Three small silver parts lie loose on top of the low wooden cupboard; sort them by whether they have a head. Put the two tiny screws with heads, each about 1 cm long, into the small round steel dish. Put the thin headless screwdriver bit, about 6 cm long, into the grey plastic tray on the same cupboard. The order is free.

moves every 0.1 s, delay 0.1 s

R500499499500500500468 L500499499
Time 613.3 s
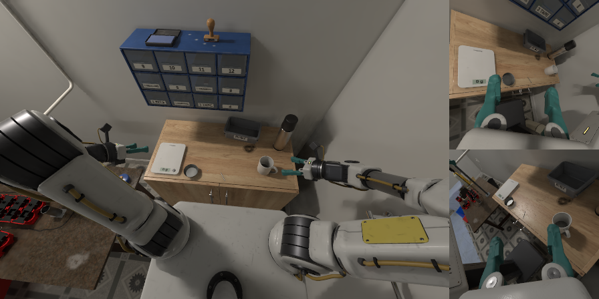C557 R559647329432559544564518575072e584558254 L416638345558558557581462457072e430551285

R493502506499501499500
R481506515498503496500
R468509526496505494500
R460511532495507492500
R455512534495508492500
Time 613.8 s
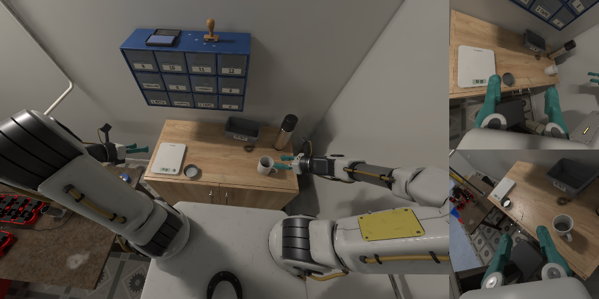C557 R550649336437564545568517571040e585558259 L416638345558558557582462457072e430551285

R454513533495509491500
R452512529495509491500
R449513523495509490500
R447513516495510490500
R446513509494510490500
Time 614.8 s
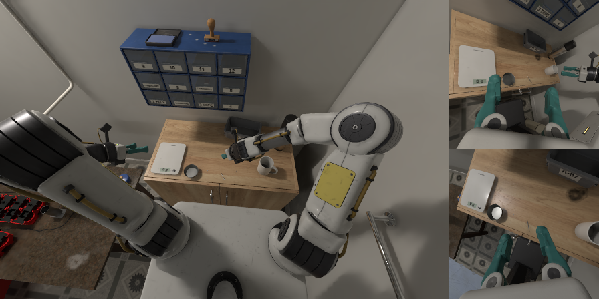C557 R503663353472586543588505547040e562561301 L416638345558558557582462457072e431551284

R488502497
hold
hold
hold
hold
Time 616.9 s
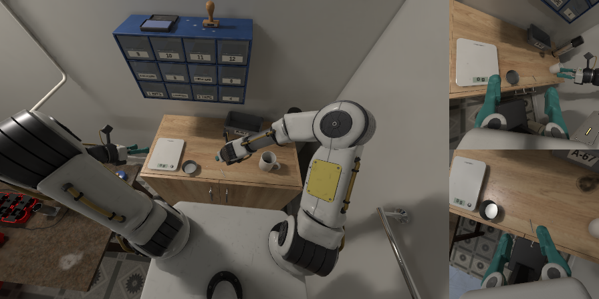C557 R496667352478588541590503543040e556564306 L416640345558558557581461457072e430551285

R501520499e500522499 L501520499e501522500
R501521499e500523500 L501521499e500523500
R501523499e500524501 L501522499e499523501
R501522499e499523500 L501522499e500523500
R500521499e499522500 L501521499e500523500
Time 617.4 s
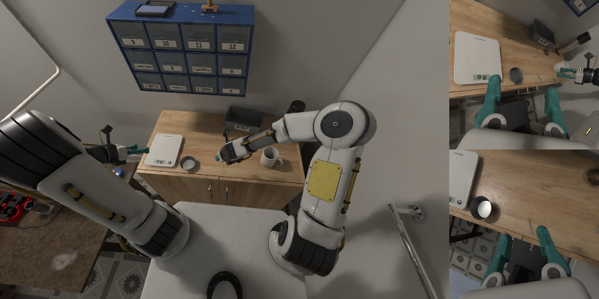C557 R496667352478588541590503543040e556564306 L416640345558558557581461457072e430551285

R500521498e500523500 L501521499e500522500
R501522498e500523501 L501522499e500523500
R501521499e500522500 L501521499e500522500
R501521499e500522500 L501520499e501522500
R501521499e500522500 L501520499e501522500
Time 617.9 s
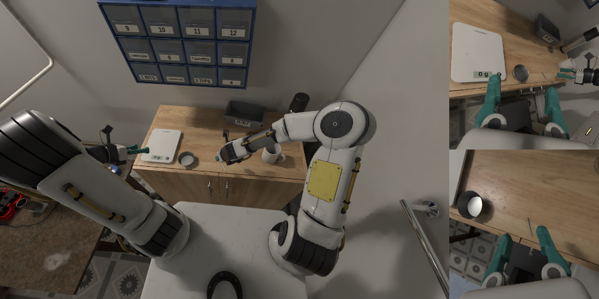C557 R495666351478588541590503543040e556565306 L416640345558558557581462457072e430553285

R501521499e500522500 L501521499e500522500
R501520499e500522500 L501520499e500522499
R501520499e500522499 L501520499e501522499
R501518499e499520497 L501517499e503521498
R501513499e499515496 L501512498e504517498
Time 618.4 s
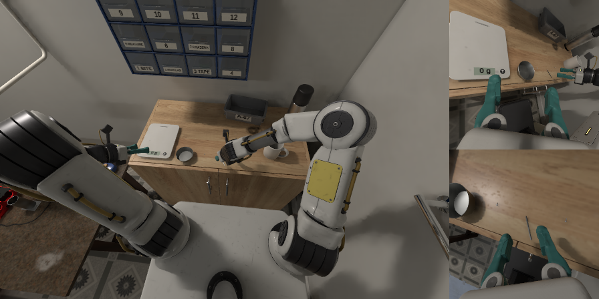C557 R496666351478588541590503543040e556564306 L416639345558558557581462457072e430551285

R501506499e500509498 L501506498e502510499
hold
hold
hold
hold
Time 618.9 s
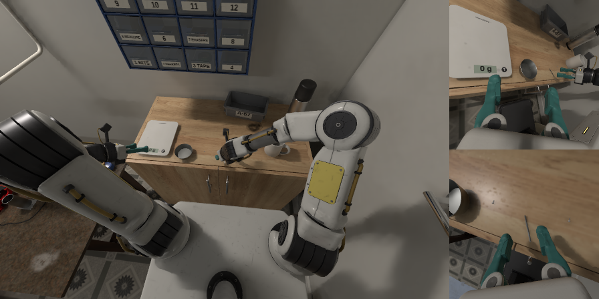C557 R495664352478588541590503543040e556563305 L416638345558558557581462457072e431551285

R501500499
R501500500500500499460
R500504503495500496500
R498507507489501494500
R497509509485501492500
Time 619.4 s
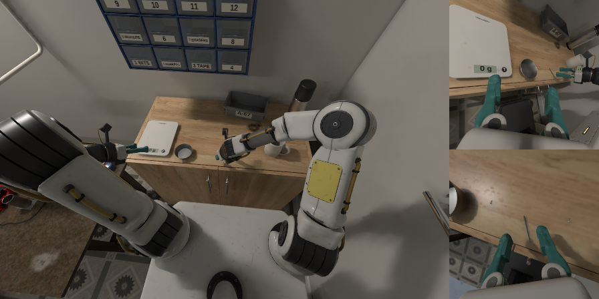C557 R495666353481591538591501542040e556564306 L416638345558558557581462457072e431551285

R497508508484500492500
R497508507484500492500
R497508507485500492500
R498509508485501492500
R498509508486501492500
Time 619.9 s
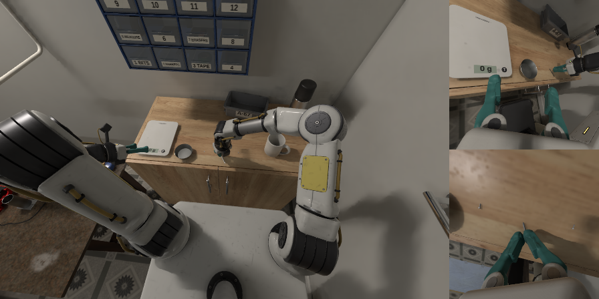C557 R494670357494599511591500542000e555576316 L416638345558558557581462457072e431551284

R499509504491500495500
R500509501
R501509499500500500500 L501499499
R501508499
R501505499
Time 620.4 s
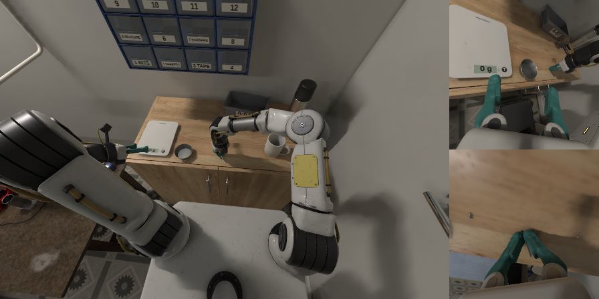C557 R493675359500600500591500541000e551585321 L416638345558558557581462457072e431551284

hold
hold
R501502496500504500500
R502502492500507500500
R503502489500509500500
R503502488500510500500
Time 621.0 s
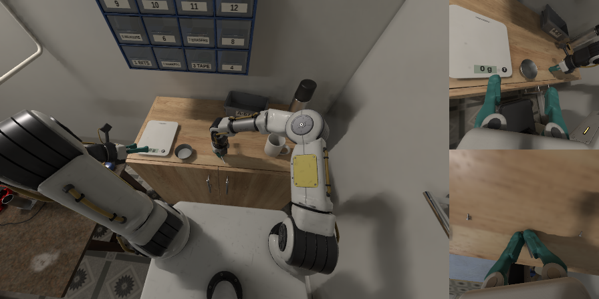C557 R493676358500600500592500538000e551585321 L416638345558558557581462457072e431551285

R503502489500510500500
R503502489500509500500
R503502489499509500500
R502502489499510500500
R502502490500510500500
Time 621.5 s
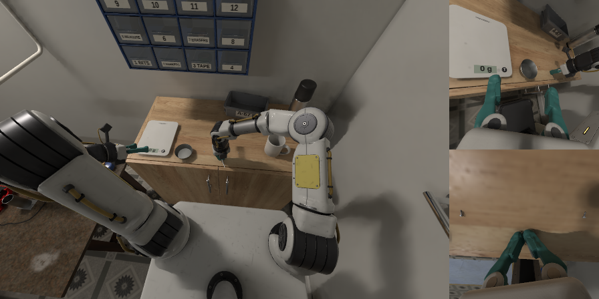C557 R494676354500600501597500523000e552581320 L416638345558558557581462457072e431551285

R503503490500510500500
R503503490500510500500
R503503490499510500500
R502503490499509500500
R502503490500509500500
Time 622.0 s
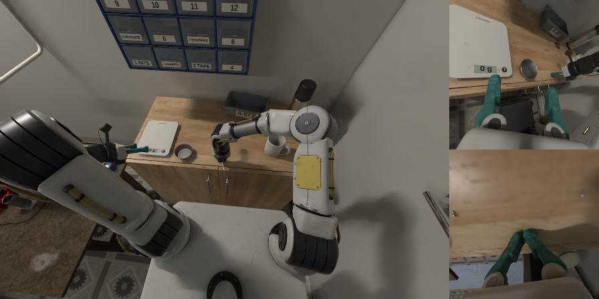C557 R495675350500600501600500506000e551579318 L416638345558558557581462457072e431551285

R502503490500509500500
R502503491500509500500
R502503493499506500500
hold
hold
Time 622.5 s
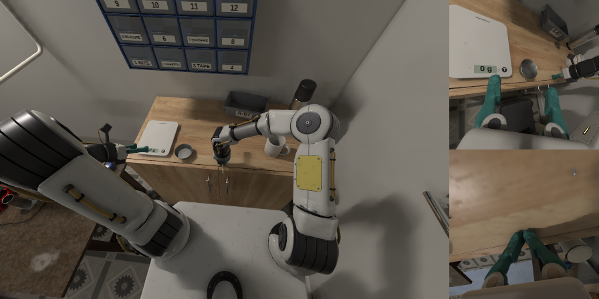C557 R495675347500600501600500491000e551576317 L416638345558558557581462457072e431551285

R501503496
R501502495
R501498495
R501493496501500500513
R501490495508500500500
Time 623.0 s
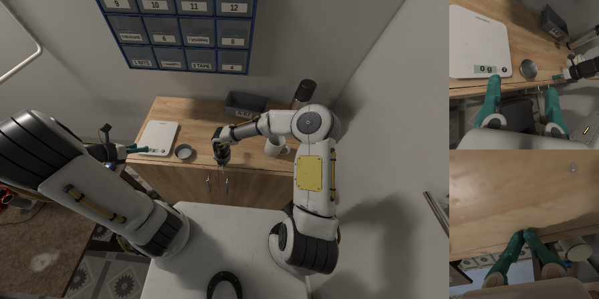C557 R495675346500600500600500490000e551576317 L416638345558558557581462457072e431551285

R501491492515499499500
R501494487519498499500
R501497484520498499500
R502499483520498499500
R502502485519498498500
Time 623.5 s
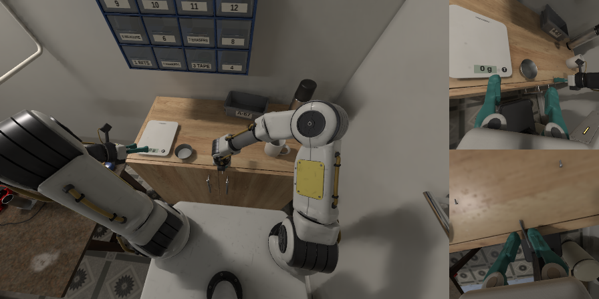C557 R495672342501597523600500492013e545565308 L416638345558558557581461456072e431551285

R502505487519498499500
R502509491520498499500
R501510495520498499500
R499510498519498499500
R499507500513498500500
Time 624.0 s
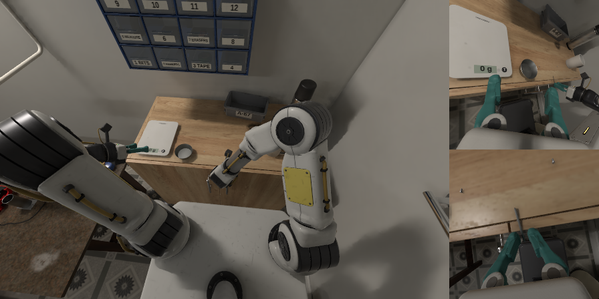C557 R496675337502586551600500496013e533563305 L416638346558558557581462457072e431551285

hold
hold
hold
R501500500500501500500
R500500500500501500487
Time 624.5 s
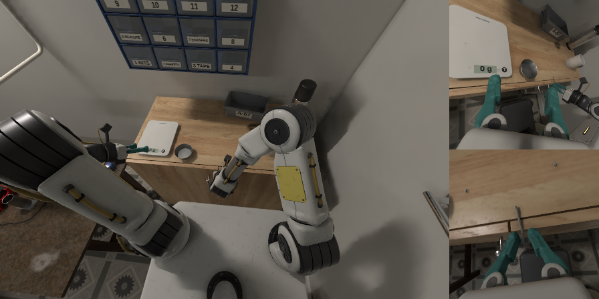C557 R495677337501578563600500498013e530567308 L416638345558558557581462457072e431551285

hold
hold
hold
hold
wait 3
R501495499
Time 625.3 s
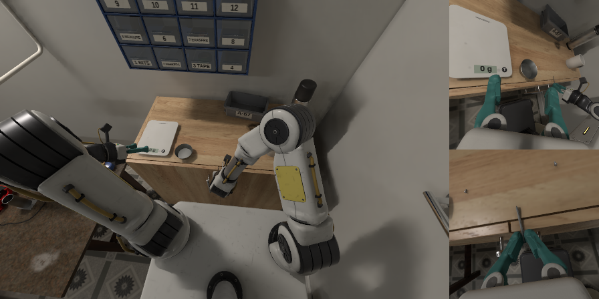C557 R495677337502578563600500497002e530567308 L416638345558558557581462457072e431551285

R501490500
R501485505
R502482511
R504480514500498499500
R507481515500496497500
